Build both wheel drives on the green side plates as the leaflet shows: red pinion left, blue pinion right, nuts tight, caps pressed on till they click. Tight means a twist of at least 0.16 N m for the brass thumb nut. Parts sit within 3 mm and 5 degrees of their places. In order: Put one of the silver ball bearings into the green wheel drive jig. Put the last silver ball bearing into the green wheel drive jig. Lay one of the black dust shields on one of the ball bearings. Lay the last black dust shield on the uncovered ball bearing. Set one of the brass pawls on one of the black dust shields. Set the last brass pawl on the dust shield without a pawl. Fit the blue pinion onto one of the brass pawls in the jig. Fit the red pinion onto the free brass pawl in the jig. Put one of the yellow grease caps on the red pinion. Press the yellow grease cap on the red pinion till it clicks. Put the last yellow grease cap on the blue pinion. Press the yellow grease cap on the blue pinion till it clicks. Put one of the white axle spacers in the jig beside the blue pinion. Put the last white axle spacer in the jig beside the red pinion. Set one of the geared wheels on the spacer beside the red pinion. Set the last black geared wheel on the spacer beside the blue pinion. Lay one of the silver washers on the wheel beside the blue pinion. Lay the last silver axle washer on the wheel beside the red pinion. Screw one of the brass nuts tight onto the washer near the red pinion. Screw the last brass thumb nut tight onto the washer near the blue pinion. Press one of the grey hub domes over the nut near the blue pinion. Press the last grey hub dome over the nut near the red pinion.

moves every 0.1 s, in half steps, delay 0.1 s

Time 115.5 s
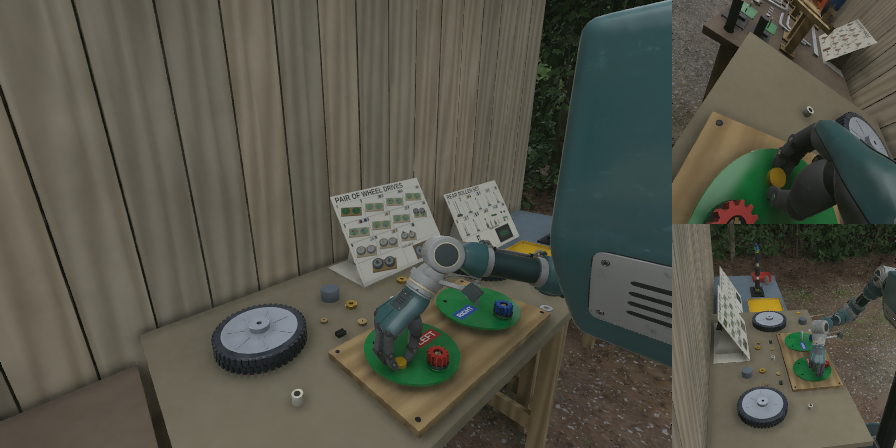C518 R523615385499600501408500460019t515526625i524560626m507559626r490540566l478539560e624580383

Rt500508498i499498498m499497498r500500499l501500499
Rt501513497i499496498m499495497r500500497l501500497
Rt501516496i498494498m499493497
Rm500494497r500500497
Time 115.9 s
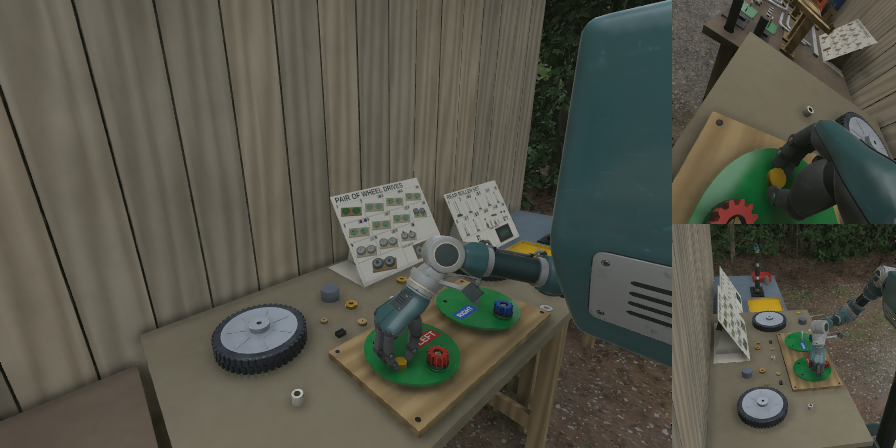C518 R523615385499600501408500460018t515526624i524559625m506558625r490540564l479539558e624580383

Rt501516496i499493498m500493498r500500497l501500497
Ri499492498
Rr500500497
Rm500493497r500500497l500500498
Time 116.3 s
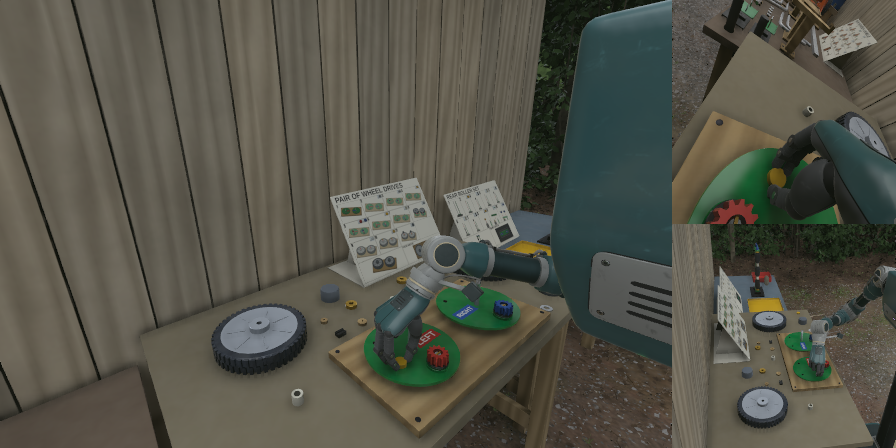C518 R523615385499600501408500460016t515527624i524559626m506558626r490540561l480539555e624580383

R501500496
R501484496500496498500
R503462496500488498500r500501498l500501498
R517442496500482500500
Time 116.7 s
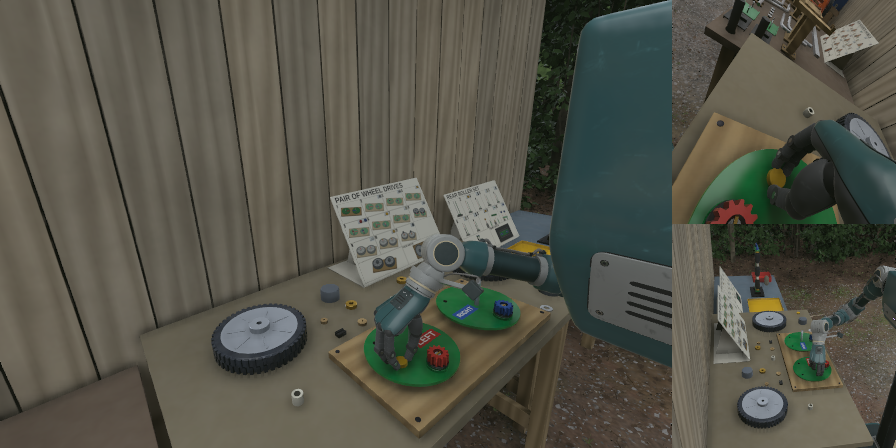C518 R523612384500600501410501457017t515527624i524559626m507558626r491540558l479539553e623579385

R537440495500480500500
R565454495500478500500r499501499l500501499
R580472493500478500500
R572494494500480500500
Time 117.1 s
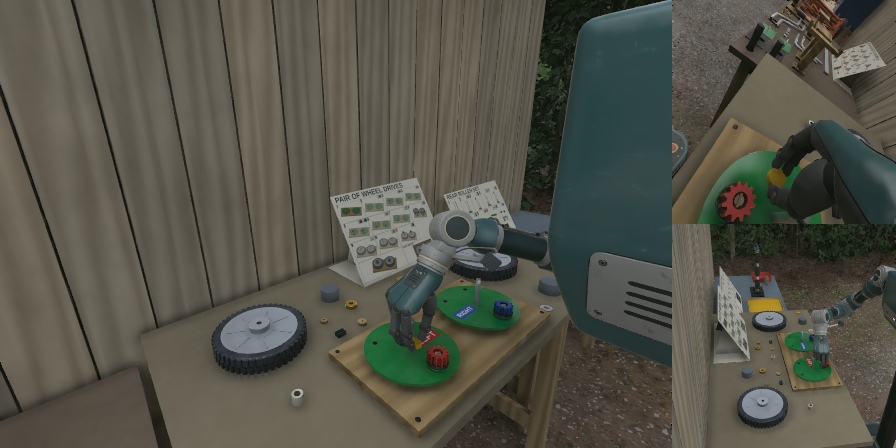C518 R532604384500600501416500446017t515527624i524559626m507558626r490541557l479541551e628574389

R547508494500484500500r500502499l500501500e541482496
R521512495500490500500
hold
hold
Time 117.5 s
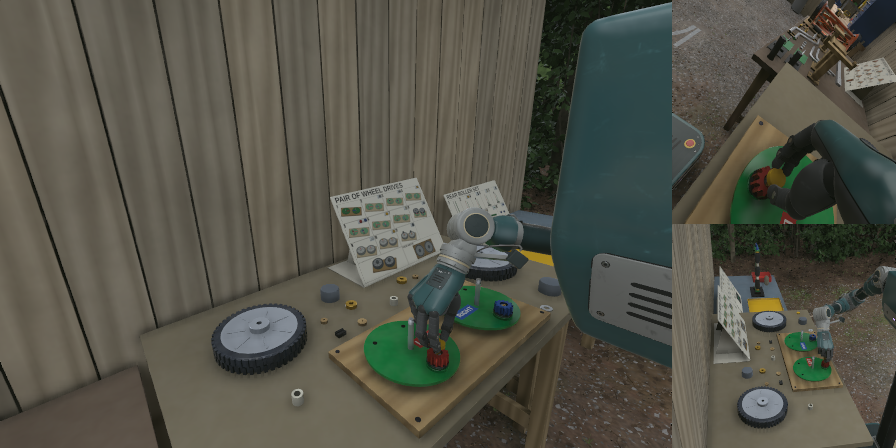C518 R541605383499600501422500438017t515527624i524559626m507558626r490543556l478542551e638570389

hold
hold
R500506498
R500514498
R500516498
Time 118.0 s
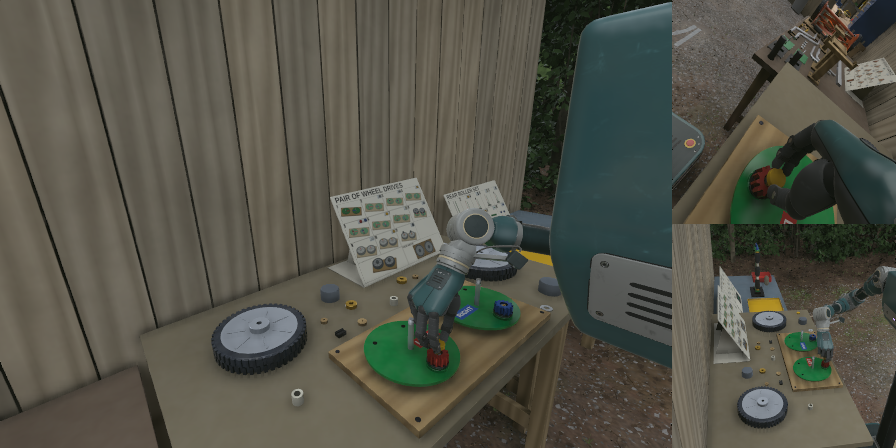C518 R541606383499600501422500438017t515527624i524559626m507558626r490543556l478542551e638570389

R498512498
R498506498
R498504498
R500502498
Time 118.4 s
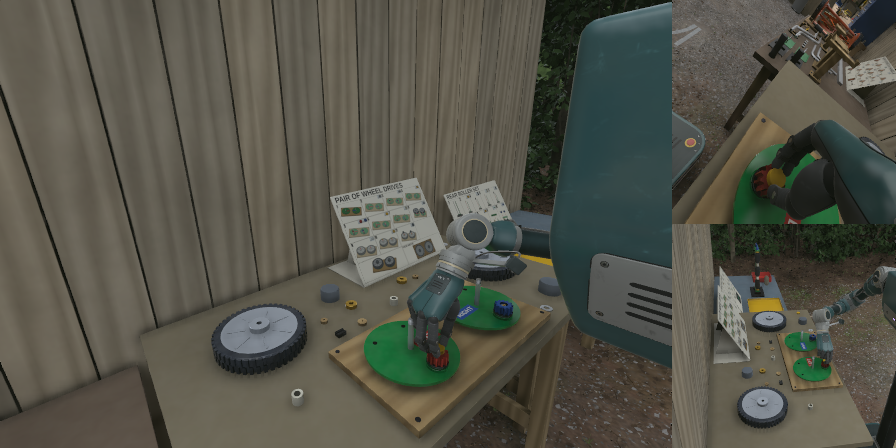C518 R541607384499600501422500438017t515527624i524559626m507558626r490543556l478542551e638570388

hold
hold
Rt500513497i499495498m499495498
R500502498t500505499i500498499m500498499
Rt500499500i500501500m500501500
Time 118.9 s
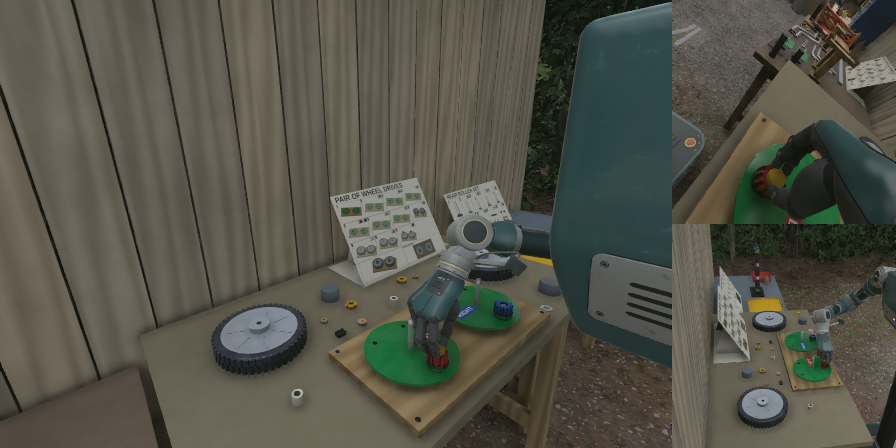C518 R541608384499600501422500438017t515527624i524559626m506558626r490543556l478542551e638570388

R500500498t500499500i500501500
R499488496t500498500i500502500m500502500
R500476498t500498500i500502500m500503500
R504474501t500496500i500506500m500506500r500499501l500500501
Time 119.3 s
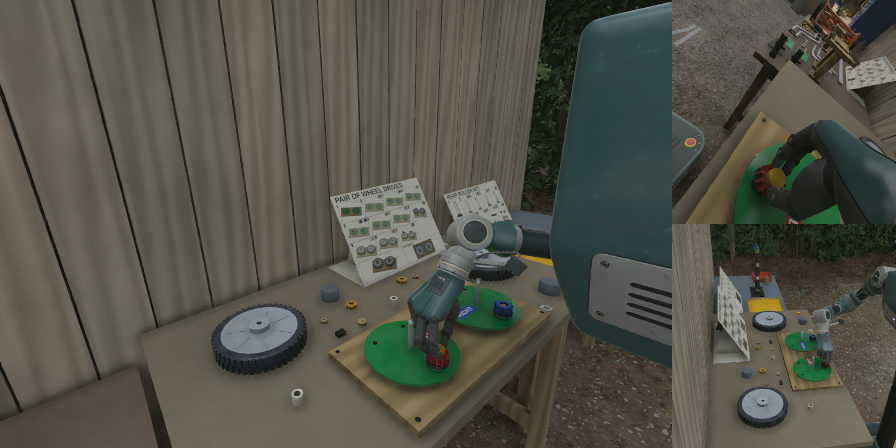C518 R541607383499600501422500438021t515525625i524561626m507560626r490543556l478542551e638570389

R511484506t500497500i500507500m500507500r500498504l501498503
R519492511t500501500r500499503l500499503
R522498513t500503500i500502500r500499507l501498505
R519506511t500504500r500499505l500499503
